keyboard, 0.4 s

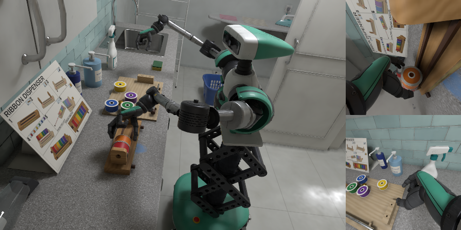R -106 611 1479, -3 77 -64, -100 0 4, 22, tips 15 21 125, 15 73 125, 6 43 74, -10 40 66, -21 39 60. L -115 720 796, -4 57 -82, 100 0 -4, 80, tips 15 1 124, 24 -94 125, 6 -94 125, -10 -40 66, -22 -39 60. Base. Camera 1725, 8 59 80, 99 -13 0

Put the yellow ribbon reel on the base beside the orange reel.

L> a11 r32 w68 i12
